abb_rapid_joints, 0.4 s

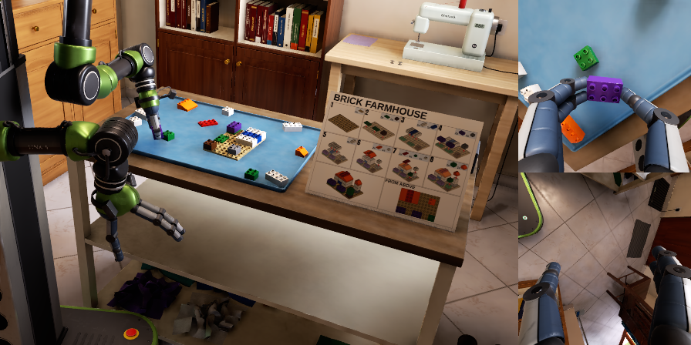R joints 1 -33 129 0 -105 0, 307 -227 122, 52 -2 -86, 86 -3 52, 126, tips 0 -75 146, 12 74 147, -12 74 147. L joints 78 -24 114 25 -108 33, 178 434 64, 11 26 -96, 37 -91 -20, 41, tips 0 29 144, 12 -30 146, -12 -30 146. Torso joints 724. Base. Camera 540 -1130 817, -2 87 -49, 100 6 7
T_ROB_R: MoveAbsJ [1.4,-33.0,129.1,0.0,-105.0,0.4], vmax, fine, tool0;
T_ROB_R: g_MoveTo 126.1;
T_ROB_R: Set_thumb [0.0,-74.9,145.6];
T_ROB_R: Set_index [11.5,73.7,146.7];
T_ROB_R: Set_middle [-11.5,73.7,146.7];
T_ROB_L: MoveAbsJ [78.0,-24.1,114.3,24.6,-108.1,33.0], vmax, fine, tool0;
T_ROB_L: g_MoveTo 41.1;
T_ROB_L: Set_thumb [0.0,28.5,144.3];
T_ROB_L: Set_index [11.5,-29.6,146.1];
T_ROB_L: Set_middle [-11.5,-29.7,146.3];
Set_torso [724.1];
Set_base [0.0,0.0,0.0];

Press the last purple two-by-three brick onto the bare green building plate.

T_ROB_R: Set_index [11.5,73.6,146.8];
T_ROB_R: Set_middle [-11.5,73.6,146.8];
T_ROB_L: MoveAbsJ [59.8,-18.9,113.4,3.0,-109.6,3.3], vmax, fine, tool0;
T_ROB_L: g_MoveTo 26.5;
T_ROB_L: Set_thumb [0.0,-0.9,132.6];
T_ROB_L: Set_index [11.5,-4.7,138.2];
T_ROB_L: Set_middle [-11.5,-5.6,139.0];
Set_base [-0.2,0.0,0.0];
